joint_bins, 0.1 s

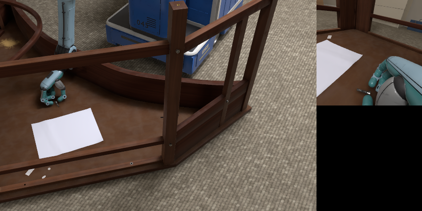R joints 28 90 45 35 -34 -37 42, 863 -199 24, 23 34 -91, 89 -46 5, 10, tips 20 35 128, 21 76 130, 8 52 88, -12 48 79, -25 46 71. Camera 1666 823 1287, -60 -34 -72, -51 86 2

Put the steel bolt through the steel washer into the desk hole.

128 128 128 128 128 128 128 15 128 131 128 129 124 129 128 128 128 128 128 128 128 128 128
